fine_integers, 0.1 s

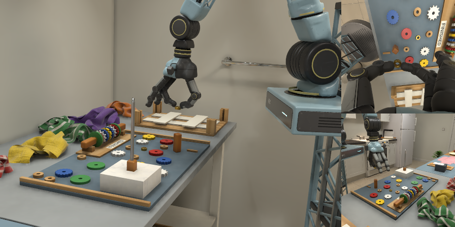R 488 -104 961, 5 -2 -100, 89 -45 5, 14, tips 0 -21 158, 30 101 173, 0 16 160, -30 100 174. Camera 495 1294 1243, 1 -98 -22, -100 -2 4
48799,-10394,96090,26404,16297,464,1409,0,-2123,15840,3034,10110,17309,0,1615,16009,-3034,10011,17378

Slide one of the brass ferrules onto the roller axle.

50022,-6498,97779,27568,14312,310,0,0,-1753,15673,3034,10066,17331,0,1122,15776,-3034,10084,17319
